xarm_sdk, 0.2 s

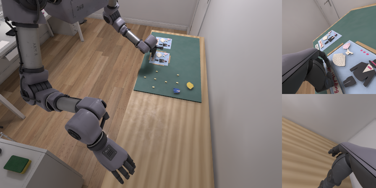R 486 -386 1040, 0 0 -100, 100 0 0, 96, tips 15 -12 123, 26 105 124, 5 106 125, -16 106 122, -40 102 103. L 177 456 839, 0 0 -100, 34 -94 0, 4, tips 16 -35 109, 23 -65 110, 5 -44 74, -11 -40 66, -27 -38 59. Base. Camera 627 -488 1654, -31 53 -79, 84 53 3
right.set_servo_cartesian([486.4, -386.0, 1039.6, -180.0, 0.1, 90.0])
right.set_gripper_position(850)
right.move_thumb(15.0, -12.1, 123.1)
right.move_index(25.9, 105.4, 124.4)
right.move_middle(5.0, 106.3, 125.3)
right.move_ring(-16.1, 106.2, 121.7)
right.move_little(-39.7, 102.0, 103.2)
left.set_servo_cartesian([176.8, 456.0, 838.8, 179.8, 0.0, 20.0])
left.set_gripper_position(37)
left.move_thumb(15.9, -35.2, 108.6)
left.move_index(22.5, -65.1, 110.0)
left.move_middle(5.0, -43.7, 74.3)
left.move_ring(-11.3, -39.7, 65.8)
left.move_little(-27.0, -37.6, 59.4)
base.move(0.0, 0.0, 0.0)

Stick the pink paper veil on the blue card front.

right.set_servo_cartesian([486.4, -386.0, 1039.6, -180.0, 0.0, 90.0])
right.move_thumb(15.0, -12.0, 123.1)
left.set_servo_cartesian([176.9, 456.2, 838.7, 179.8, 0.0, 20.0])
left.set_gripper_position(19)
left.move_thumb(15.7, -37.5, 108.6)
left.move_index(22.5, -65.0, 110.1)
left.move_middle(5.0, -43.7, 74.4)
left.move_ring(-11.5, -39.6, 65.9)
left.move_little(-27.2, -37.5, 59.3)
base.move(-0.2, -0.1, 0.0)
